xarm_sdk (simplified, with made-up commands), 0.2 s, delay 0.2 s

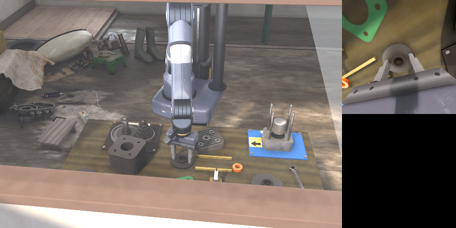R 457 161 20, 0 0 -100, 0 -100 0, 54. Base. Camera 1474 539 961, -76 -32 -56, -37 93 -2
arm.set_servo_cartesian([457.0, 161.4, 19.7, 179.8, 0.1, 0.1])
arm.set_gripper_position(419)
base.move(0.0, 0.0, 0.0)

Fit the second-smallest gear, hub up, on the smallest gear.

arm.set_servo_cartesian([457.0, 161.2, 19.0, 179.8, 0.1, 0.1])
arm.set_gripper_position(96)
